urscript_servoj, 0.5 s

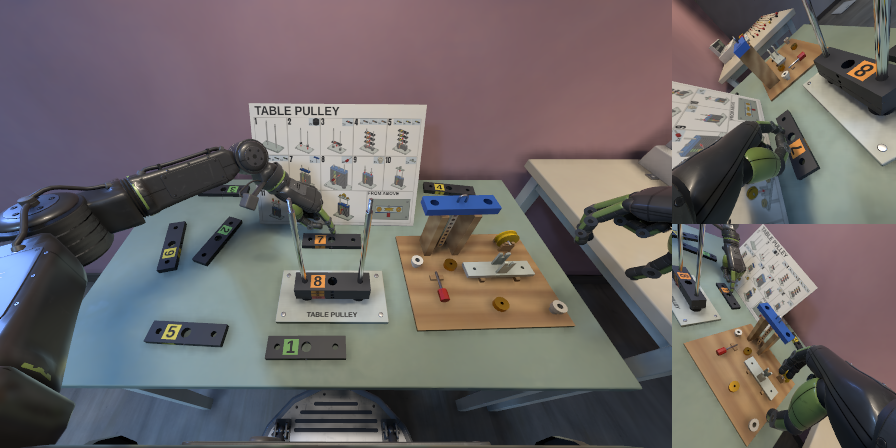R joints 105 109 -79 126 105 -76 -5, 309 -399 221, 1 1 -100, 91 42 1, 53, tips 15 13 124, 23 80 125, 6 81 125, -10 41 66, -22 39 59. L joints 79 33 -87 79 110 -60 -53, 513 70 40, 0 0 -100, 1 100 0, 0, tips 33 -78 94, 28 -110 122, 6 -41 64, -10 -37 59, -22 -37 54. Torso joints 276. Base. Head 0 49. Camera 99 -2 522, 66 0 -75, 0 -100 0
servoj([1.8318, 1.8989, -1.3756, 2.1991, 1.8343, -1.3190, -0.0919]) # right
rq_move(116) # right
set_thumb([0.015, 0.013, 0.124]) # right
set_index([0.023, 0.080, 0.125]) # right
set_middle([0.006, 0.081, 0.125]) # right
set_ring([-0.010, 0.041, 0.066]) # right
set_little([-0.022, 0.039, 0.059]) # right
servoj([1.3756, 0.5710, -1.5134, 1.3800, 1.9244, -1.0489, -0.9229]) # left
rq_move(255) # left
set_thumb([0.033, -0.078, 0.094]) # left
set_index([0.028, -0.110, 0.122]) # left
set_middle([0.006, -0.041, 0.064]) # left
set_ring([-0.010, -0.037, 0.059]) # left
set_little([-0.022, -0.037, 0.054]) # left
set_torso([0.276])
set_base([0.000, 0.000, 0.0000])
set_head([0.0013, 0.8485])

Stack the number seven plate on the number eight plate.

rq_move(115) # right
set_ring([-0.010, 0.040, 0.065]) # right
set_little([-0.021, 0.039, 0.059]) # right
servoj([1.3185, 0.5720, -1.5163, 1.3699, 1.9035, -1.0197, -0.9624]) # left
set_thumb([0.033, -0.079, 0.094]) # left
set_base([0.000, 0.000, -0.0003])
